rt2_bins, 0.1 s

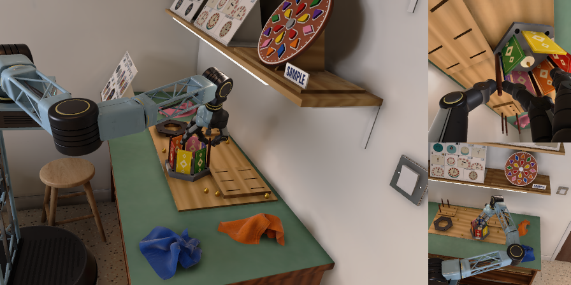R 742 -155 158, 12 34 -93, -90 44 4, 5, tips 0 -16 175, 30 98 176, 0 12 177, -30 95 176. Base. Camera 356 -1284 748, 30 84 -45, 95 -28 12

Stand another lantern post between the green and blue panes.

0 128 129 127 128 128 128 255 128 128 128 128 128 128 128 128 128 128 128 128 128 128 128
